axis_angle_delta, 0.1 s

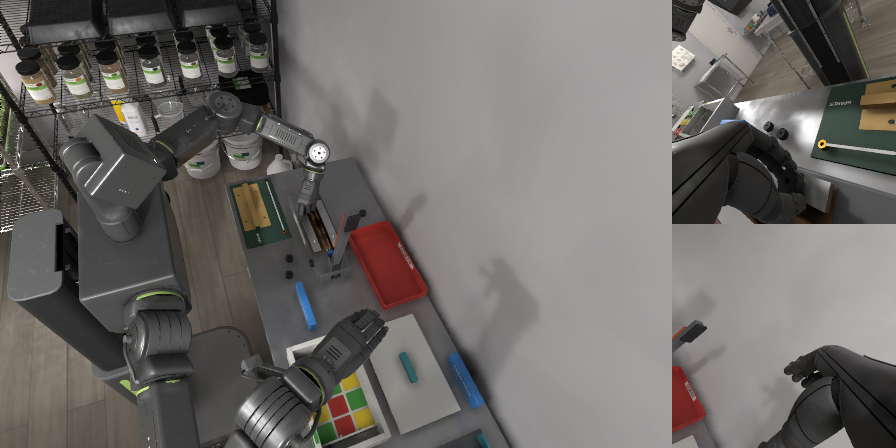R 380 -371 1343, 44 24 -87, 76 41 50, 81, tips 13 -10 103, 18 89 104, 3 90 105, -11 90 102, -24 88 86. L 490 209 934, 0 0 -100, 62 78 0, 20, tips 12 -22 105, 20 -54 106, 5 -54 106, -8 -34 56, -18 -33 50. Base. Camera 232 -575 1978, 26 54 -80, 93 -35 7

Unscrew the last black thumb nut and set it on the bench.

right position: 0.0 0.1 0.0
left position: 0.0 0.1 0.0; rotation: 0.97 0.12 0.21 0.3; gripper: 0.4; thumb: 0.2 -1.4 -0.4; index: -0.1 0.5 -0.2; middle: 0.0 0.5 -0.3; ring: 0.0 0.0 -0.2; little: 0.0 0.0 -0.1
base: 0.0 0.0 0.0
